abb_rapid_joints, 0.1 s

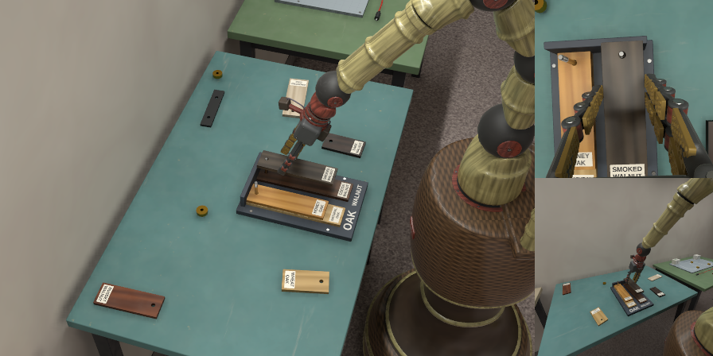R joints 5 -6 34 114 -9 17 -159, 541 -53 91, 36 -7 -93, -30 -95 -4, 56. Torso joints 155. Base. Camera 580 1215 1487, 1 -65 -76, -100 0 -1
MoveAbsJ [4.7,-6.3,34.1,113.5,-8.5,17.0,-159.0], vmax, fine, tool0;
g_MoveTo 56.0;
Set_torso [154.9];
Set_base [0.0,0.0,0.0];

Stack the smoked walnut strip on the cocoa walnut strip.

MoveAbsJ [4.7,-5.8,34.6,113.4,-9.2,16.3,-158.1], vmax, fine, tool0;
g_MoveTo 46.2;
